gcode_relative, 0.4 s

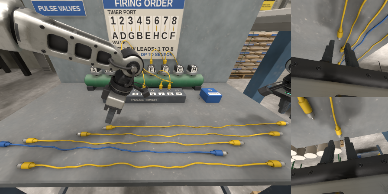R 429 -544 67, 2 -42 -91, 100 4 0, 26. L 407 129 68, -1 42 -91, -100 -4 0, 26. Base. Head 0 32. Camera 129 0 327, 84 0 -54, 0 -100 0

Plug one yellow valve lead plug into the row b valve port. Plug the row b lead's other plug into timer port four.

T1 G91 G1 X0.2 Y-9.5 Z-27.0 A0.0 B0.4 C-0.4 S26.2
T2 G91 G1 X1.6 Y9.7 Z-28.4 A0.0 B0.0 C4.4 S26.2
